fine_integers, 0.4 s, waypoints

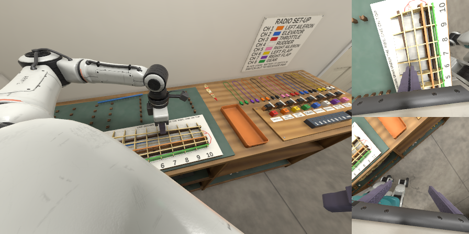R 297 -225 269, 0 0 -100, 0 -100 0, 128. L 353 265 65, -1 1 -100, -72 -69 0, 3. Base. Head 34 49. Camera 135 44 503, 55 37 -75, 56 -83 0
29651,-22450,26867,-31378,-7,2,12800,35284,26464,6521,-28853,12279,259,281,0,0,0,5979,8493

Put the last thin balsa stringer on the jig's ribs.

29638,-22464,26869,-31378,-7,-4,12800,35370,26450,6222,-28847,12279,235,0,-3,-2,-2,5972,8491
